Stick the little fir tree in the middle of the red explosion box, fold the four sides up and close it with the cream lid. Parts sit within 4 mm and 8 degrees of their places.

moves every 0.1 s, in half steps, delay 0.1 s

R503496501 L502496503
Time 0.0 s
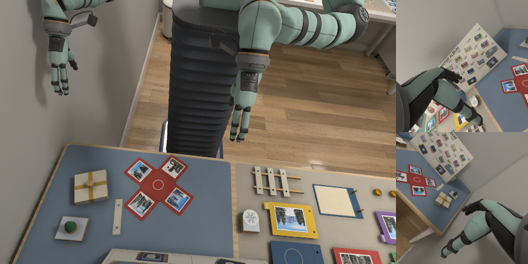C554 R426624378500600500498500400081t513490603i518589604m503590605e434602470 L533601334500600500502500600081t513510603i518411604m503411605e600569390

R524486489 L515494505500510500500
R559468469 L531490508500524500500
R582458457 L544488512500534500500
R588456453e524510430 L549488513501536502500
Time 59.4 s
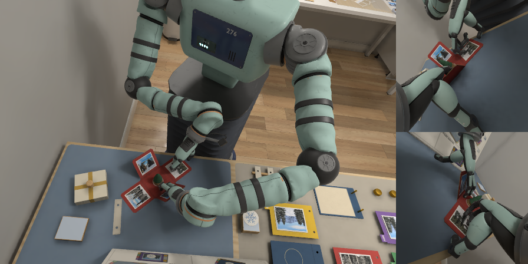C554 R509683348495600495427493432032t513508592i513571593m505536562e467653407 L508681313507599492567490427081t513531589i518390590m503389590e585617318

R484498487500502500500
R486498490
R491498497 Lm501500501
R494494499
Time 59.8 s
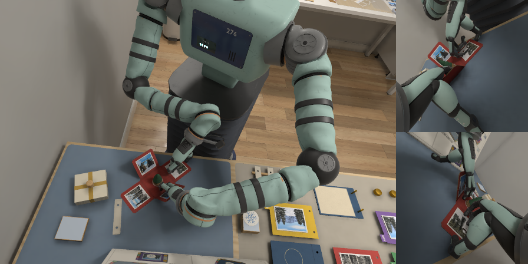C554 R507682346495600496426493433033t513508592i513571593m505536562e466651406 L508682313507599492567490427081t513531589i518390590m503389590e585617318

R494488499
R494482499 Lm501501501
R494476499
R493470497e501496494 Lm501502501
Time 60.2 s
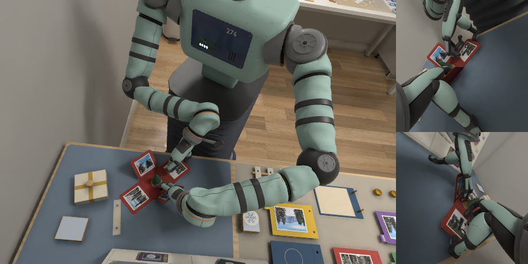C554 R506680345495600495426493433034t513507592i513571593m505536562e466651406 L508681313507600493567490427081t513531589i518390590m503388590e586617318

R491468494t499501500
R489468491
R486468490
R485468489 Lm501502501
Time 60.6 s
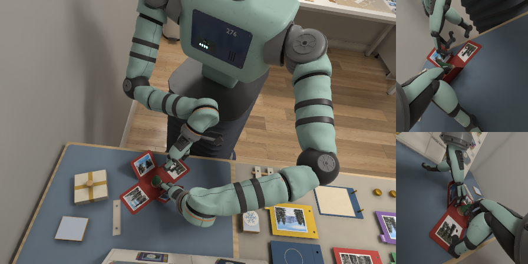C554 R503673343495600496426493433033t512508592i513571593m505536562e466651405 L508681313507600493567490427081t513531589i518390590m503389590e586617318

R483470485t501500500
R479472483 Lm501503502
R472474478e476476480
R466476472e465466473
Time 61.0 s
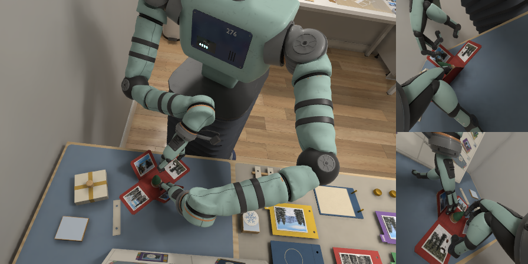C554 R498667338495600495426493433033t513508592i513571593m505536562e464648403 L508681313507599492567490427081t513531589i518390590m504389591e586617318

R462482470e460462474
R460490467e460462477
R461496468e462462480
R463502472
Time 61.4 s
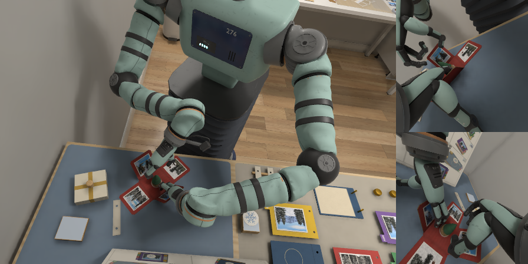C554 R490665330495600496426493433033t513508592i513571593m505536562e456640398 L508681313506600493567490427081t513531589i518390590m504389591e586617318

R471506476
R485504489
R493496497 Lm500503501
R496480501502494499500
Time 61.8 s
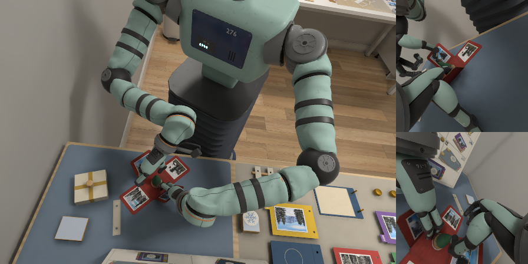C554 R486667327495600496426493433033t513508592i513571593m505536562e453637397 L508681313506600493567490427081t513531589i518390590m504389591e586617318

R493468497503488498500
R485476489505480497500 Lm500502502
R476492483507472495500
R472500481508466494500
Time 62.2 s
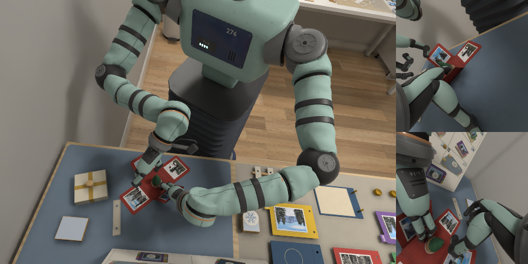C554 R483663324497600499437498423033t513508592i513571593m505536562e447632396 L508681313506600493567490427081t513531589i518390590m504390591e586617318

R469504480508466494500
R464510476508466494500 Lm499502501
R459518472508466494500
R453528467507468495500
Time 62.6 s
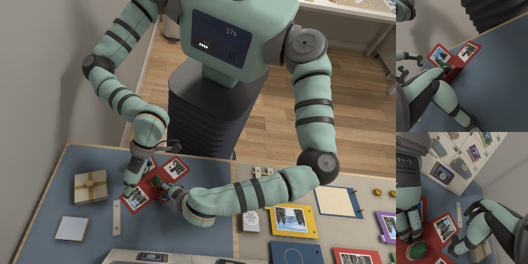C554 R476665319500600505456505410033t513508592i513571593m505536562e441628397 L508681313506600493567490427081t513531589i518390590m504390591e586617318

R448538463507470495500
R451546468504476495500
R464546479502484496500
R482530491501490497500
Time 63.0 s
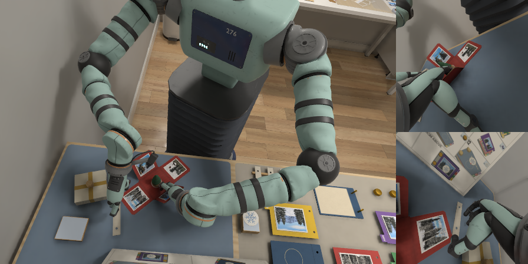C554 R465675311502599510477511403033t513508592i513571593m505536562e439626398 L508681313506600493567490426081t513531589i518390590m504390591e586617318

R494510499 L501498502499498498500m499501501
hold
hold
R501454502e490476492
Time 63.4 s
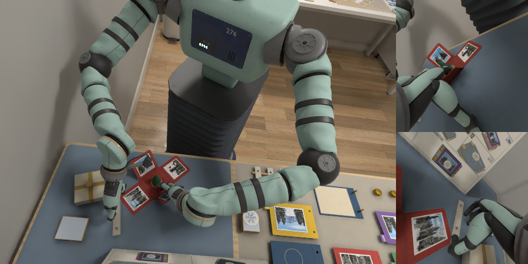C554 R465677311503599510479511403033t513508592i513571593m505536562e439627398 L508681313507599493568490427081t513531589i518390590m504389591e586617318

R503414505500502500500
R516418516499506503500
R533440531498510501500
R555468547497514502500
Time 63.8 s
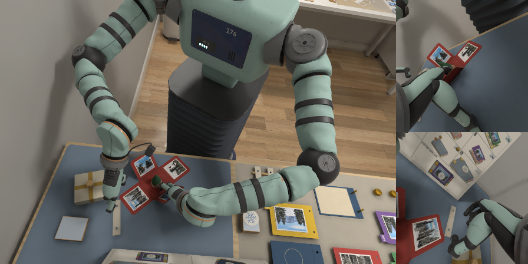C554 R467663313502600509475509404033t513508592i513571593m505536562e436621397 L508681313507599493568490427081t513531589i518390590m503389591e586616318

R571490560495520503500
R578502567495522503500
R581504568495522503500
R581504568497522502500
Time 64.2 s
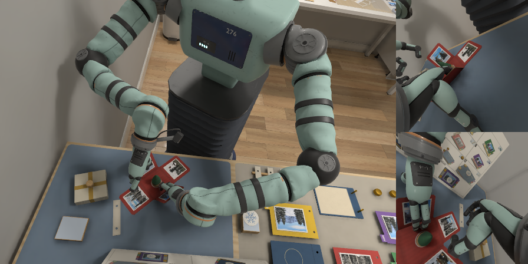C554 R484661328501600504459504409033t513508592i513571593m505536562e439626398 L508681313507599493568490427081t513531589i518390590m503389591e586617318

R580506566497522502500e543528485
R573516564496524505500
R563526556495526506500
R552542544493528505500
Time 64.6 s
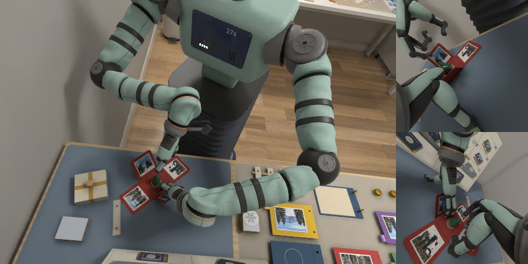C554 R498664339499600501446500416033t513508592i513571593m505536562e446632396 L508681313507599493568490427081t513531589i518390590m503389591e586617318

R541558535493528505500
R531562527493526505500
R524558520493522505500
R514542513497512502500e518512505
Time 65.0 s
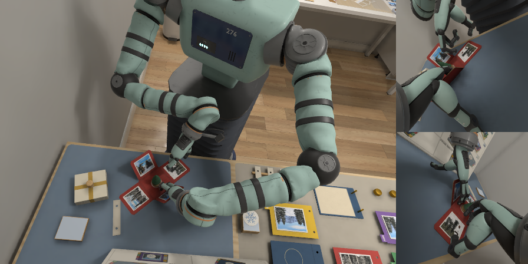C554 R507679346495600496428493431033t513508592i513571593m505536562e461645400 L508681313507599493568490427081t513531589i518390590m503389591e586617318

R503526508e498494497
R498512504499500498500 Lm500501501
hold
hold
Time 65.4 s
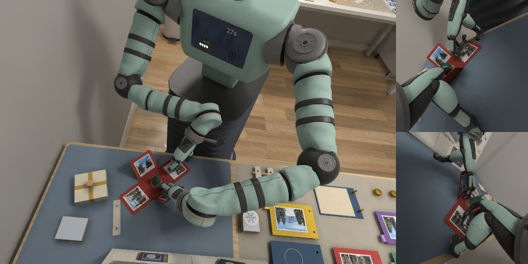C554 R508683347495600495427493432032t513508592i513571593m505536562e461644400 L508681313507599492568490427081t513531589i518390590m503389591e586616318

Rt499499500
R497500499
R490498492
R482496488 L499500503
R486496490t500500501
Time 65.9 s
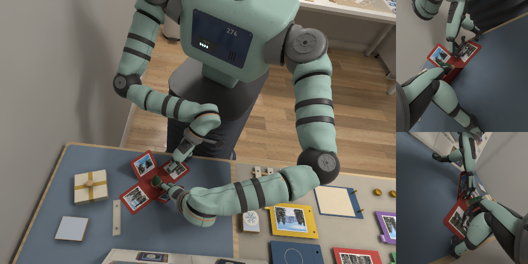C554 R506683345495600496427493432033t512508592i513571593m505536562e459643399 L508681313507600493568490427081t513531589i518390590m503389591e586617318

R492496496 Lm501501501
R494492499
R494488499
R496482498t501502500
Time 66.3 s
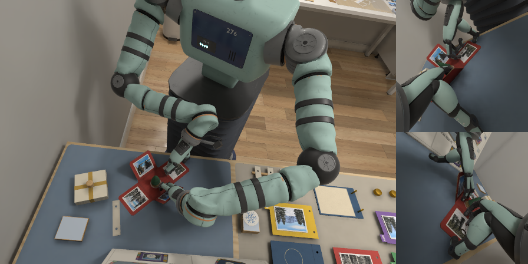C554 R505682344495600495427493432034t512506593i513571593m505536562e459642399 L508681313507600493568490427081t513531589i518390590m503389591e586617318

R495474496t501502499 Lm502502501
R494470495e497494492
R491468494t500502499e494492492
R487466492t500502499e495490493
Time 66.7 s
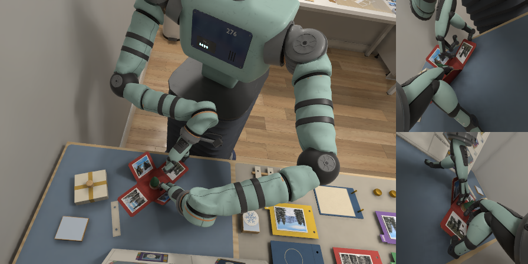C554 R503676343495600495427493431033t513507592i513571593m505536562e458642398 L508681313507600493568490427081t513531589i518390590m503389591e586617318

R486468490e494488495
R485470489e492486491 Lm501502501
R483470485t500499500e490486490
R477470482e486482487
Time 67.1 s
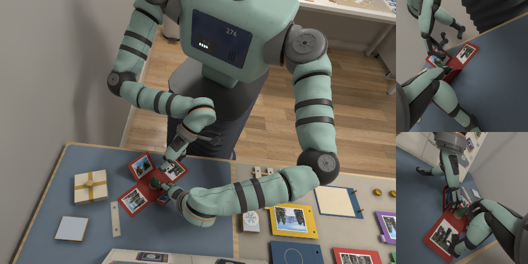C554 R500670339495600495427493432032t513509592i513571593m505536562e457639396 L508682313507600493568490427081t513531589i518390590m504389590e586617318

R472472478e482476488
R467476474e478470489
R464480469
R460490467
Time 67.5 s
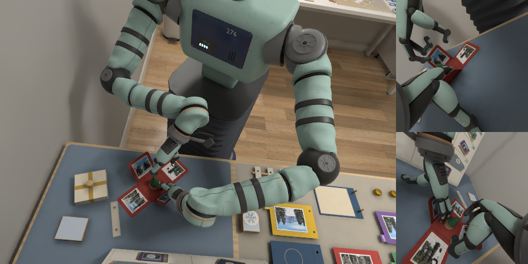C554 R493665333495600496427493432033t513508592i513571593m505536562e452634394 L508681313507600493568490427081t513531589i518390590m504389590e586617318

R461498468
R466504472
R471506476 Lm501502502
R484504487
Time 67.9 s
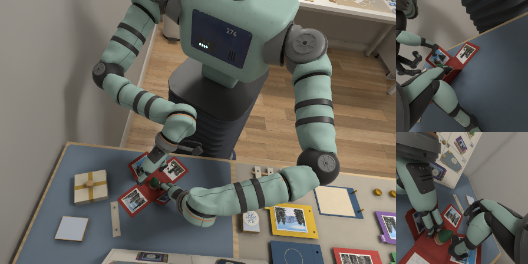C554 R485666326495600496427493432033t513508592i513571593m505536562e448630393 L508682313507600493568490427081t513531589i518390590m504389590e586617318

R495496496
R497480499500496500500
R493468497502490499500
R484478491505480497500
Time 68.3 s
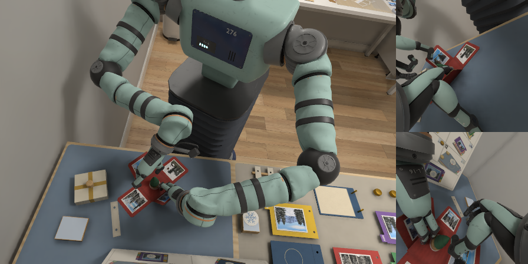C554 R484663325495600496430494429033t513508592i513571593m505536562e447628393 L508681313507600493568490427081t513531589i518390590m504389591e586617318

R477492484509472496500
R472498481509468496500 Lm500503501
R472502481508466494500
R468510478507466493500
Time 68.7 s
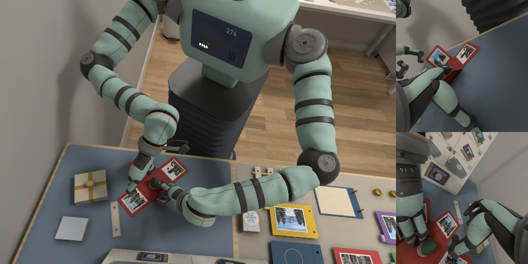C554 R479663321498600502446500416033t513508592i513571593m505536562e442624394 L508681313507600493568490427081t513531589i518390590m504389591e586617318

R460518474505468494500 Lm500502502
R452528470507468495500
R450538469507470495500
R455546473507476495500
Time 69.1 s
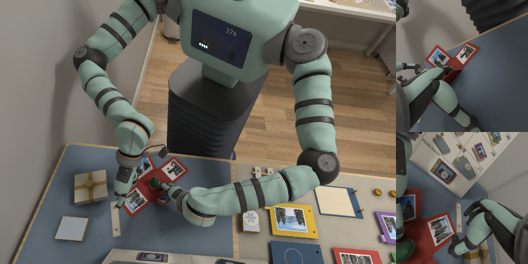C554 R469670314501600508471508405033t513508592i513571593m505536562e436621397 L508681313507600493568490427081t513531589i518390590m503389591e586617318

R468546481505482497500
R483530493501490497500
hold
hold
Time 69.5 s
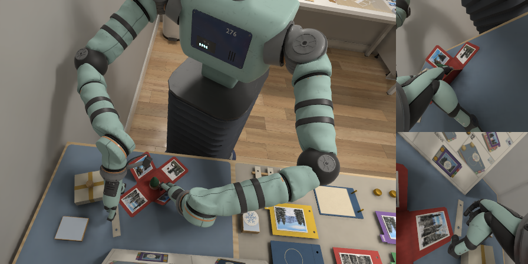C554 R464677311502599510480511403033t513508592i513571593m505536562e437623397 L508681313507600493568490427081t513531589i518390590m503389591e586617318

hold
R501454502500500500500e490476492 L500494500
R502416503e482458491 L500490500
R516420516498504501500e484464494 L494492495499496498500
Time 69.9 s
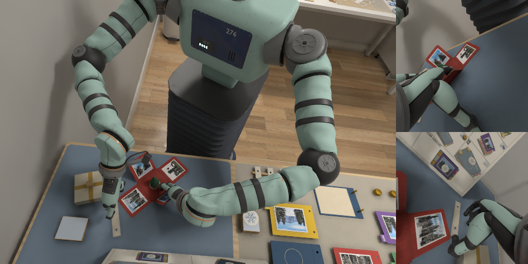C554 R464668311502599510479510403033t513508592i513571593m505536562e435619396 L508681313507599493568490427081t513531589i518390590m503391592e586616318

R533440531498510501500 L489496488500494500500m500499499
R555468547497516502500 L493500493
R570490559495520503500 L497504499m500498499
R576502564495522503500
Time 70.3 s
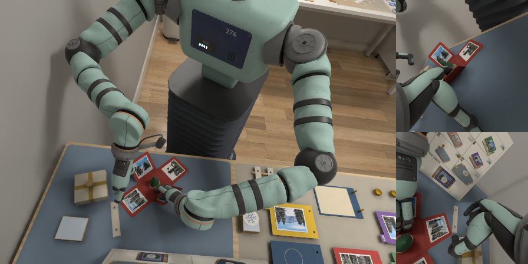C554 R473660318501600507471507405033t513508592i513571593m505536562e433616397 L506681311507600493570490429081t513531589i518390590m503390591e584616318

R578506567495522503500
R578504567495522503500 L500500500
R577506566497522502500
R571518560495524503500
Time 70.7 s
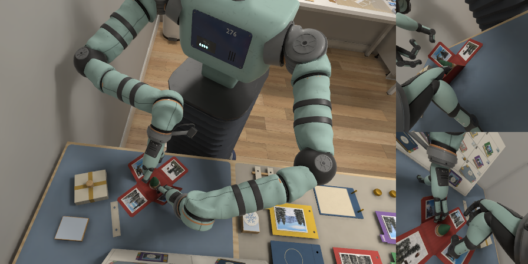C554 R492662334500600502453502412033t513508592i513571593m505536562e440623394 L506682311507600493570491429081t513531589i518390590m504389591e584617318

R561530553495526503500
R548544542493526505500 Lm499501500
R537558533493528505500e550540499
R528560527493526505500e547540504
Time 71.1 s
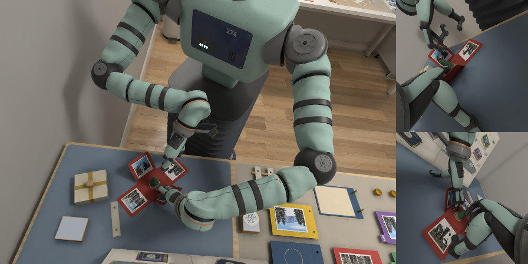C554 R503672343497600497436496423033t513508592i513571593m505536562e451631393 L506682311507600493570491429081t513531589i518390590m504389590e584617318

R523556523495520503500e539536507 L499498503m499501501
R513542515496512501500
R503524505
R499512503500500500500 Lm500502501
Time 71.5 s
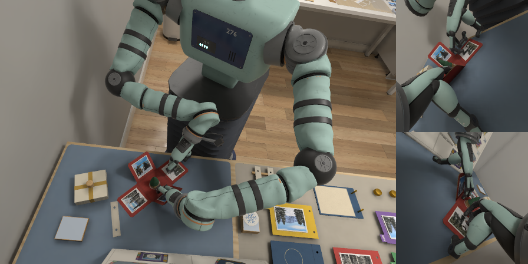C554 R506682345495600495429493430033t513508592i513571593m505536562e457637394 L506682311507600493570491429081t513531589i518390590m503389590e584617318

hold
Lm500502502
hold
R496498501
R488498494t500499501
R482498488500502500500
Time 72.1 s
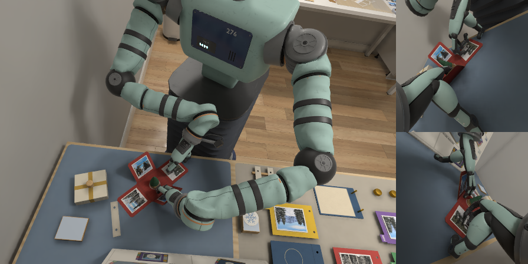C554 R506683345495600495429493430033t513508591i513571593m505536562e456637394 L506682311507600493570491429081t513531589i518390590m503389591e584617318

R485498489
R491498494
R493494497t500501500
R494488499
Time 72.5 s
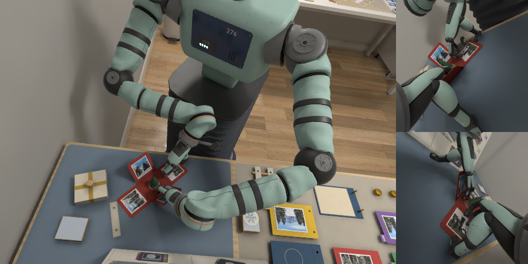C554 R503682343495600495428493431034t513507592i513571593m505536562e455636394 L506681311507600493570491429081t513531589i518390590m503389591e584617318

R496480498t500502500
R495476496
R492470496 Lm502502501
R489466495t500502499
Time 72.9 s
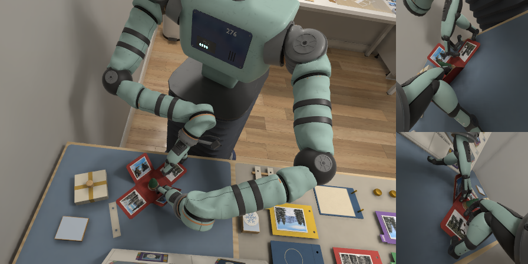C554 R502679342495600495428493431034t512507593i513571593m505536562e454635393 L506681311507600493570491429081t513531589i518390590m502389591e584617318

R487466492e489480491
R485468489t500502499 Lm502502501
R483468485
R481470484
